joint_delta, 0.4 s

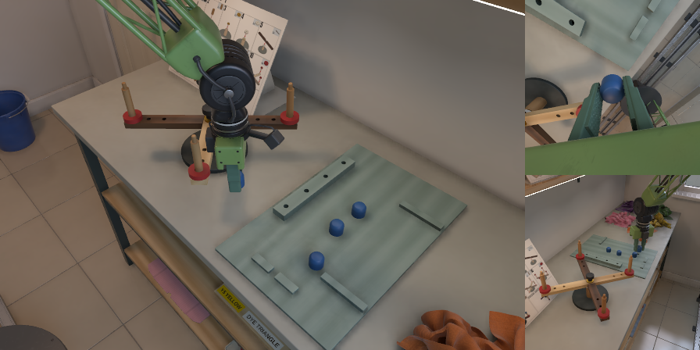R joints 17 33 109 0 37 9, 765 -210 169, 1 0 -100, -44 -90 0, 31. Torso joints 666. Base. Camera 562 -791 773, 30 66 -69, 90 -43 -2

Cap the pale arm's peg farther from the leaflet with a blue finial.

R448446522500533462494 B500500500
